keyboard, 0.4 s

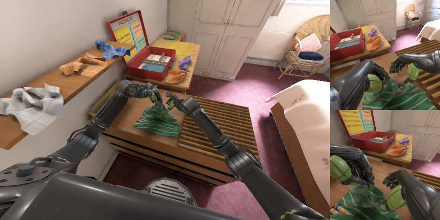R 15 517 458, -54 83 14, 23 -1 97, 47, tips 15 16 124, 21 78 126, 4 78 125, -13 75 122, -27 77 109. L -33 480 456, 45 88 -14, -31 0 -95, 0, tips 15 -48 122, 23 -54 125, 4 -52 124, -13 -49 122, -28 -50 109. Base. Head 12 50. Camera 1310, 0 77 64, 100 0 0

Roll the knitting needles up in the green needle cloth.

R> a2 f5 s1 q10 l2 x11 thumb 0 4 0 index 0 -4 0 middle -1 -2 0 ring 0 -3 0 little 0 -2 0
